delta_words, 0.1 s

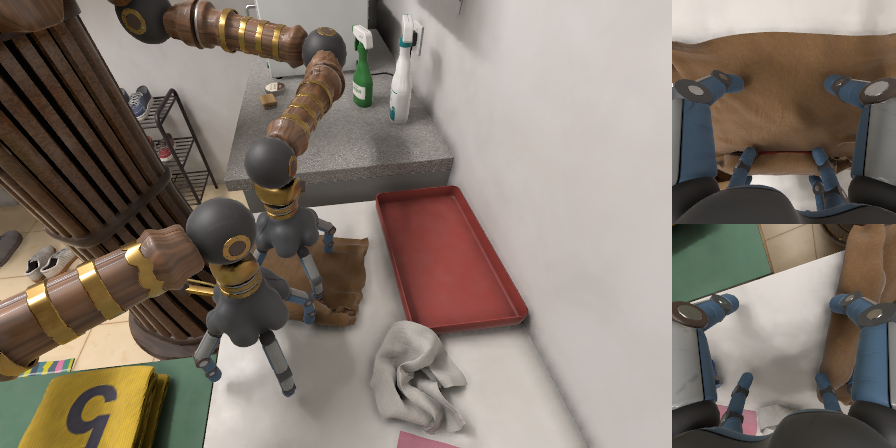R -160 559 223, -2 99 -10, 82 8 56, 165, tips 0 -92 179, 92 1 179, 0 93 179, -92 0 179. L -118 576 406, 0 100 0, 82 0 57, 151, tips 0 85 179, 84 0 179, -1 -86 179, -85 -1 178. Base. Camera 1419, -4 74 68, 100 5 0

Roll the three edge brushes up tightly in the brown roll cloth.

R down 1 away 4 tipaway 0 open 1t500500500i501501500m500501500r500500500 L right 3 up 2 away 12 tipaway 0 open 1t500500500i500500500m499499500r499499500 B500500500
